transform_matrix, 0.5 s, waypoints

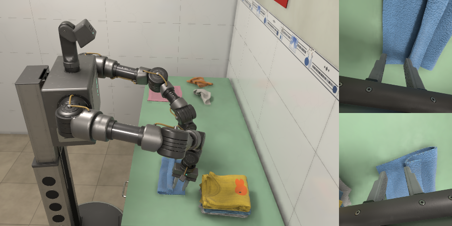R 495 -222 815, -23 5 -97, -95 20 23, 35. L 535 -22 815, -11 2 -99, -97 21 11, 36. Base. Camera 283 -1192 1838, 13 84 -53, 99 -14 3
right matrix: -0.210 -0.951 -0.227 0.495 -0.978 0.204 0.050 -0.222 -0.001 0.232 -0.973 0.815; gripper: 0.035
left matrix: -0.209 -0.972 -0.110 0.535 -0.978 0.208 0.025 -0.022 -0.001 0.112 -0.994 0.815; gripper: 0.036
base: 0.000 0.000 0.000

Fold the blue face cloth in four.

right matrix: -0.210 -0.975 -0.074 0.496 -0.978 0.209 0.017 -0.231 -0.001 0.076 -0.997 0.845; gripper: 0.038
left matrix: -0.209 -0.977 -0.030 0.547 -0.978 0.209 0.008 0.003 -0.001 0.031 -1.000 0.845; gripper: 0.039
